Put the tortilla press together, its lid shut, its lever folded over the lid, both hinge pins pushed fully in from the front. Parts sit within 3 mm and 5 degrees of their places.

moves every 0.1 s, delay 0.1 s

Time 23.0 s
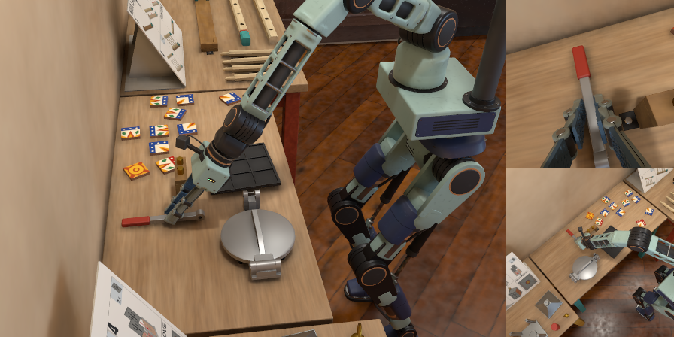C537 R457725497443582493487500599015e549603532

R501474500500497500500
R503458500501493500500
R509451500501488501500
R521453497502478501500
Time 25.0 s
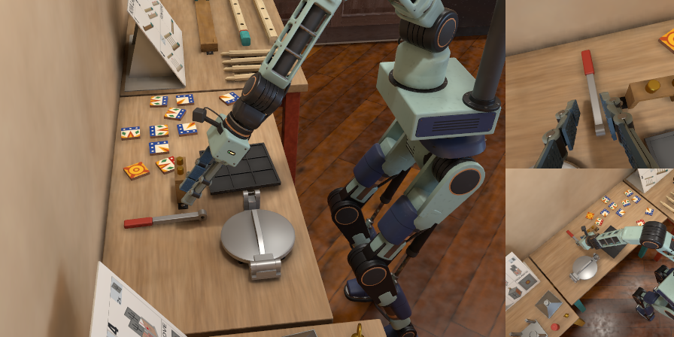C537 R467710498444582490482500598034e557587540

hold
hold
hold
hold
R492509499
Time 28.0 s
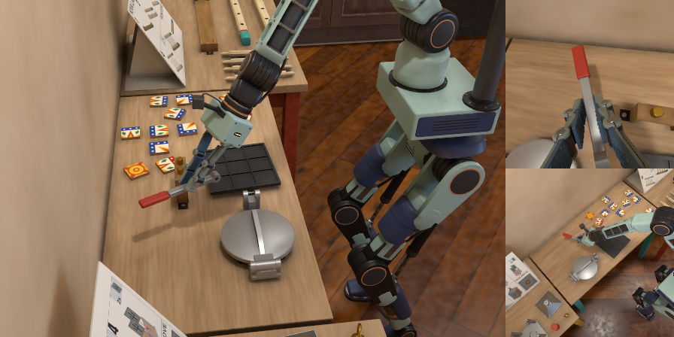C537 R470699495450581470443495582015e552580558

R543503492502462503500e476509563
R544506493502461503500e467525573
R543506494501461503500e461543578
R539507493499463502500e462556571
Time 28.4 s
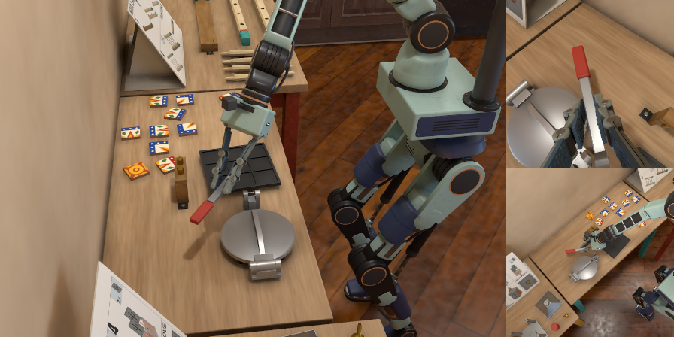C537 R489699492469581450408489539015e544583583

R534509493499467502500e467561555
R524514495499475502500
R514516497498484501500
R506511499498492500500
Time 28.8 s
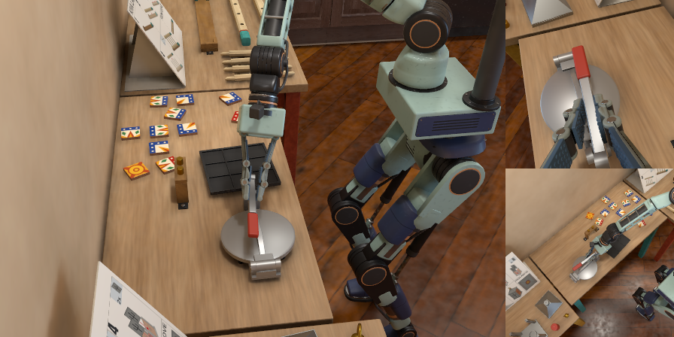C537 R503702490492580441401485492015e530605606

hold
R501500500
hold
hold
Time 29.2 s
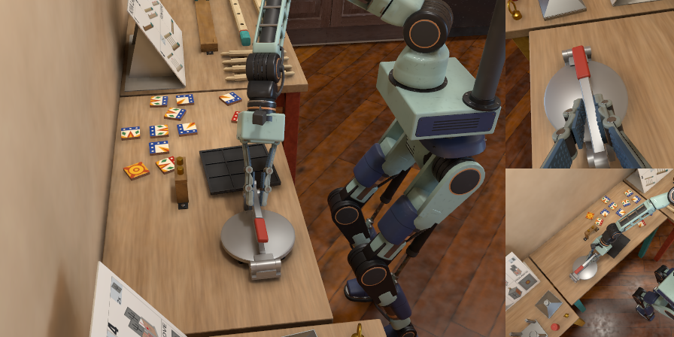C537 R504705490496579439402485486015e528611608

hold
R500501500
R500503500499499500500
R501504501
R501505501498499500500
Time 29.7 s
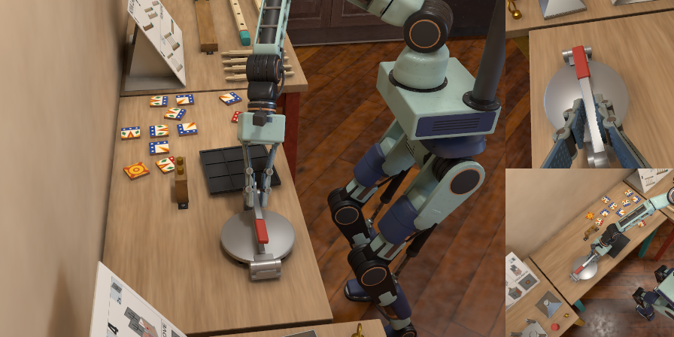C537 R505706490497579439402485485015e528612608

R501505501
R500505501
R500504500
R501503500
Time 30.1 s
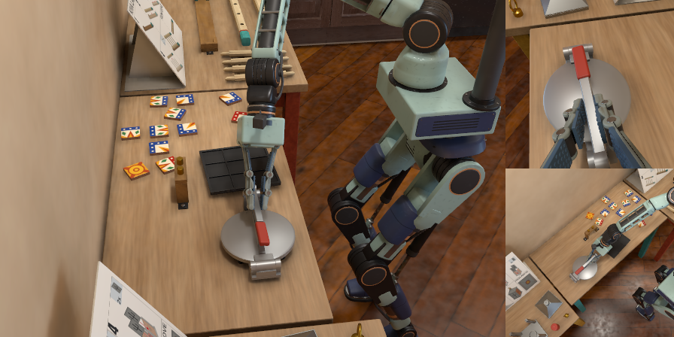C537 R505708490497578438402484485015e527614610

R501503500500500499500
R502503500500500498500
R501503500500501496500
R500504500500501494500
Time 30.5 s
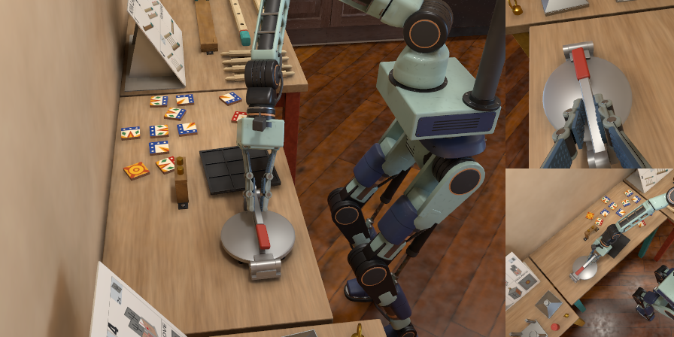C537 R505709490498579438402485484015e527615609

R499505500500501493500
R499505500500501493500
R499505500500501494500
R499507500501500494500
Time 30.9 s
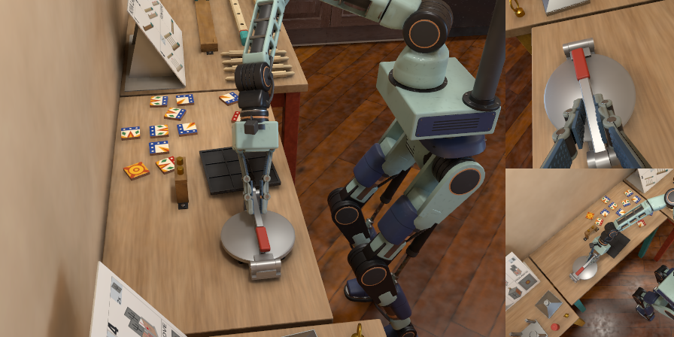C537 R504711490505579439401494484015e525623610

R499508500
R500500500500500500500
hold
R500500500501500500500
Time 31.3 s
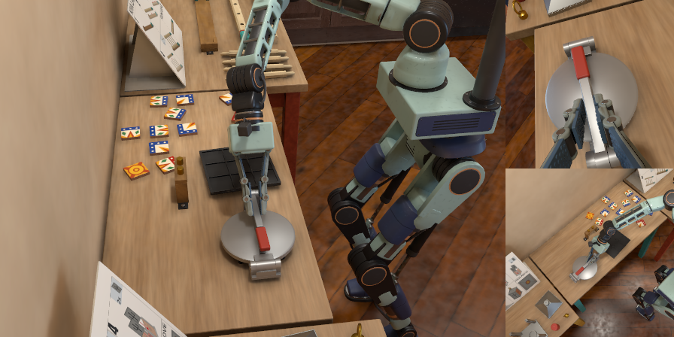C537 R504712490510578439401499484015e524627611

hold
hold
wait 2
R499501500501501499500
R499502500
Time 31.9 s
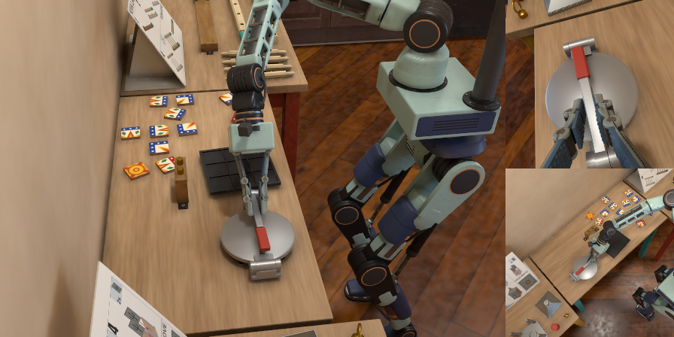C537 R504712490510579439401500484015e524627611

R499504500
R499505500501501500500
R499507500
R499500500500500500500
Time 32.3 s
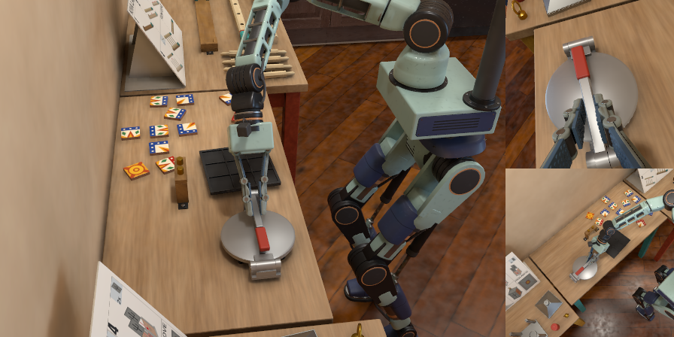C537 R504712490510579439401501484015e523627610

R500500500
hold
hold
hold
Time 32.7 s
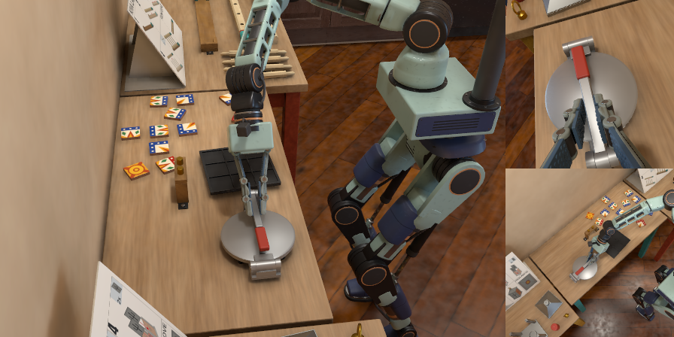C537 R504712490510579439401501484015e523627611

hold
R500500500501500500500
R500502500501501500500
R499504500501501500500
R499506500
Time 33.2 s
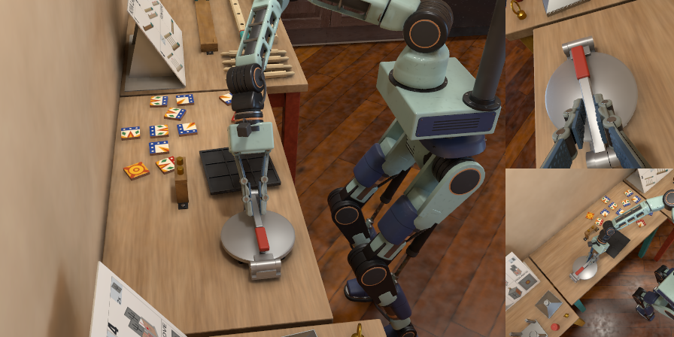C537 R504712490510579439401501485015e523626610

R499508500502501499500
R500500500500500500500
R500500500500500500500
hold
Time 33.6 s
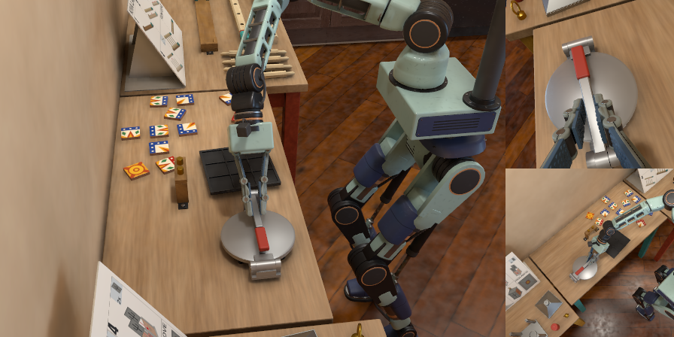C537 R504712490510579439401501485015e523627610

hold
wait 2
R500493500500500505500
R500487500499500509500
R502484500499500511500
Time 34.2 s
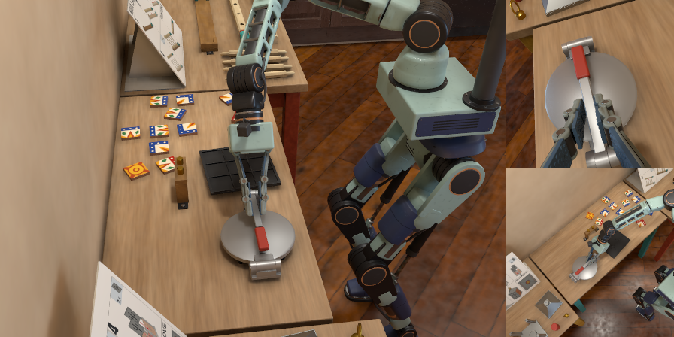C537 R504711490508579440401498485015e524624610

R502487501499499510500
R501493500
hold
hold
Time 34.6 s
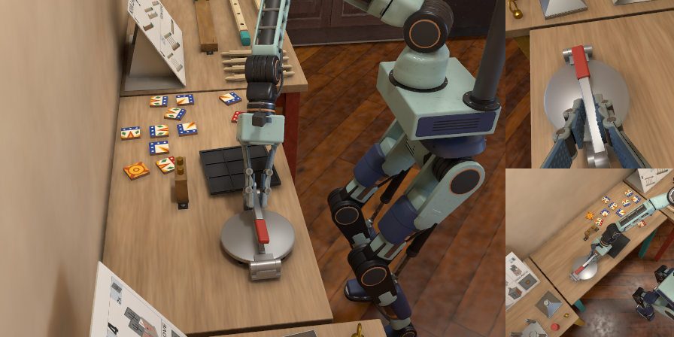C537 R504706490497579439402485485015e528613609

hold
hold
R500499500500501501500
hold
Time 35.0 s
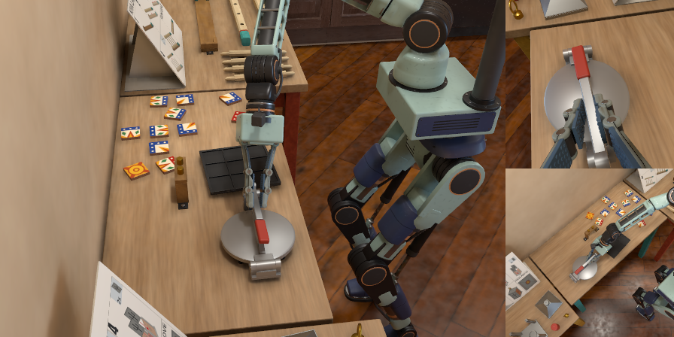C537 R504706490498579438402485485015e527614610

R501500500
R501502500
R502502500500500499500
R502502500501500498500
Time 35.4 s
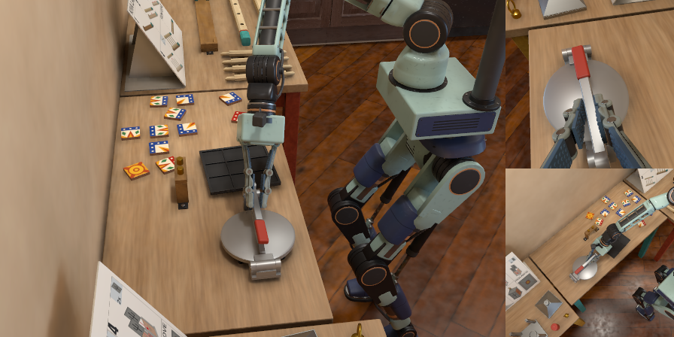C537 R504707490497579439402485486015e528612609

R500502500501500497500
R500504500500500495500
R499505500500501494500
R499505500501501493500
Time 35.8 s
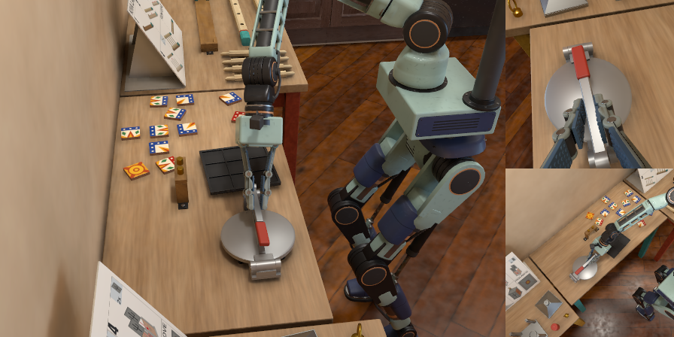C537 R505708490501580440402489485015e526616609

R499505499501501493500
R499505500500500494500
R499505500500500496500
R499505500
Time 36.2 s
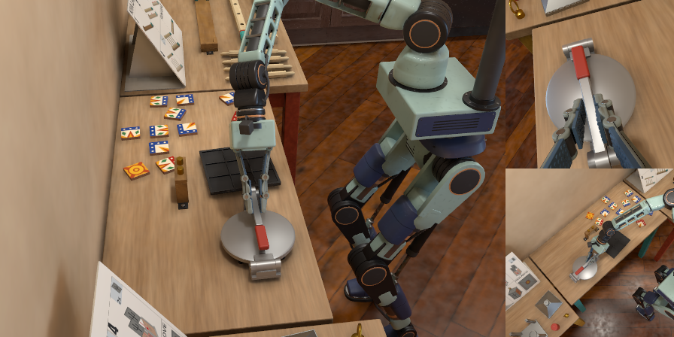C537 R504710489509580441401500485015e524625609

R500503500
R500501501
hold
hold
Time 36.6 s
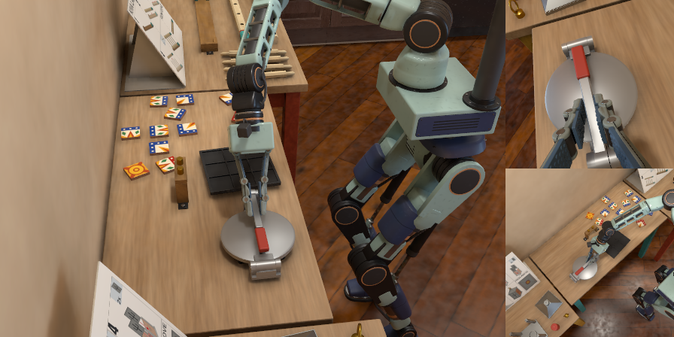C537 R504712489509580441401501485015e523625609

R500501500500500500518
hold
hold
hold
